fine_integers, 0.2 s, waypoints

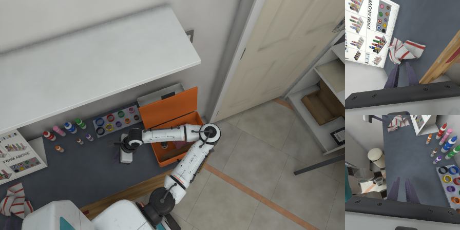R 357 -184 175, 18 50 -85, 82 -55 -15, 20. L 475 385 57, 78 2 -62, -58 -31 -75, 24. Base. Camera -14 -242 1281, 31 -26 -91, -65 -76 -1
35698,-18381,17528,-24120,-12218,-5656,1984,47543,38479,5669,-19794,14140,-9362,2403,0,0,0

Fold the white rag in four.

36210,-16174,17255,-22662,-13078,-6690,1984,47730,38558,5245,-19772,13784,-9595,2402,1,-1,2
